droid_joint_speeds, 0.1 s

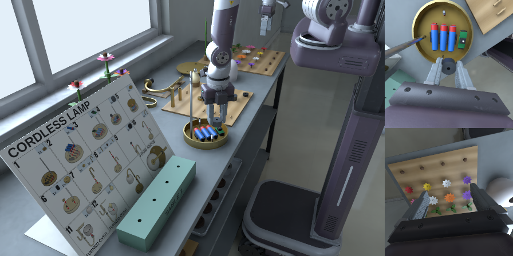R joints 39 27 28 102 0 22 -39, 339 -412 988, 0 0 -100, 0 100 0, 94. L joints 32 27 51 95 5 7 92, 312 346 894, 0 -1 -100, -77 -64 1, 32. Torso joints 822. Base. Camera 25 1161 1421, 35 -76 -55, -91 -42 0

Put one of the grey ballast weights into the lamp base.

[0.01, 0.00, 0.00, 0.00, 0.01, 0.00, -0.01, 0.00, 0.03, 0.21, 0.00, -0.15, -0.27, -0.06, 0.37, 0.70, 0.000, 0.000, 0.000, 0.00]
